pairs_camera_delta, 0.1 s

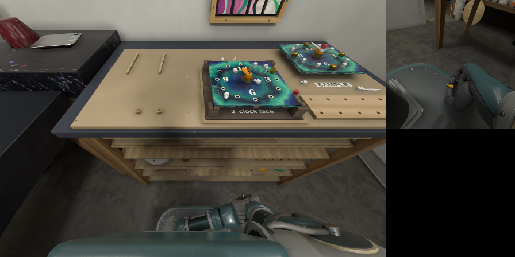R -159 616 585, 13 86 50, -95 26 -19, 5, tips 18 32 107, 18 59 108, 6 45 62, -10 42 56, -22 42 51. Base. Head 0 54. Camera 1083, 0 -59 -81

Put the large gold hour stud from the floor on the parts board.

position x=+0 y=-4 z=-6 grip=-5 thumb thumb_x=+0 thumb_y=+4 thumb_z=-2 index index_x=+1 index_y=-6 index_z=-3 middle middle_x=+0 middle_y=+0 middle_z=+0 ring ring_x=+0 ring_y=-1 ring_z=+0 little little_x=+0 little_y=+0 little_z=+0 | base forward=+0 left=+0 turn_left=+0.0
